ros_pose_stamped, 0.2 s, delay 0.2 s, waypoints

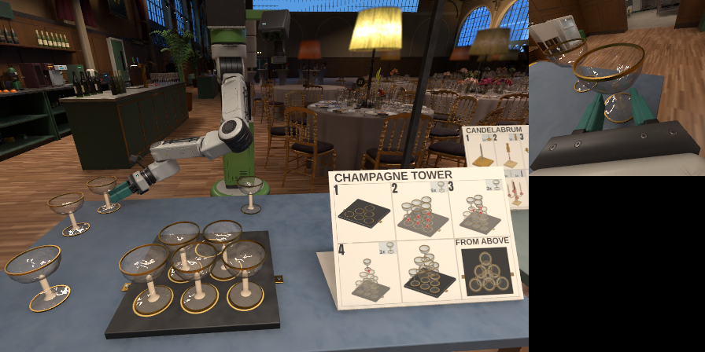R 627 -437 49, 47 -82 -34, -87 -50 0, 45. Base. Camera 1528 78 487, -92 5 -38, 6 100 -1
pose: {position: {x: 0.6269, y: -0.4366, z: 0.0492}, orientation: {x: 0.708, y: -0.409, z: 0.499, w: 0.288}}
gripper: {position: 0.0455}
base: {forward: 0.0000, left: 0.0000, turn_left: 0.000}

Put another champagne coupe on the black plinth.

pose: {position: {x: 0.6447, y: -0.4671, z: 0.0368}, orientation: {x: 0.709, y: -0.409, z: 0.497, w: 0.288}}
gripper: {position: 0.0265}
base: {forward: -0.0004, left: 0.0005, turn_left: 0.000}
